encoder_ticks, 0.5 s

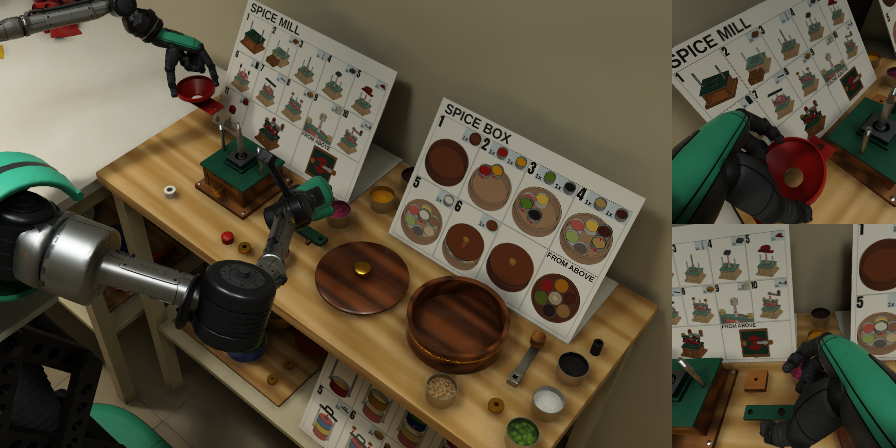R joints 65 65 -92 98 46 -15 90, 541 -202 126, 16 66 -73, 97 -24 0, 39, tips 15 10 124, 15 84 125, 6 43 74, -10 40 66, -22 39 59. L joints 66 37 -68 59 99 -52 -10, 620 171 162, -15 -35 -92, -90 43 -1, 52, tips 15 -1 125, 16 -92 126, 6 -45 62, -10 -43 56, -22 -42 51. Torso joints 413. Base. Camera -254 -1001 1231, 52 45 -72, 66 -75 0
2790,2785,1001,3168,2576,1873,3071,39,15,10,124,15,84,125,6,43,74,-10,40,66,-22,39,59,2801,2473,1277,2723,3171,1460,1934,52,15,-1,125,16,-92,126,6,-45,62,-10,-43,56,-22,-42,51,413,0,0,2048

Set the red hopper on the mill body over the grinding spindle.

2790,2785,1000,3167,2576,1873,3071,39,15,9,124,15,84,125,6,44,73,-10,40,66,-21,39,59,2876,2458,1235,2864,3085,1449,2147,37,18,-45,119,19,-50,120,6,-44,63,-11,-44,55,-22,-42,51,413,0,0,2048
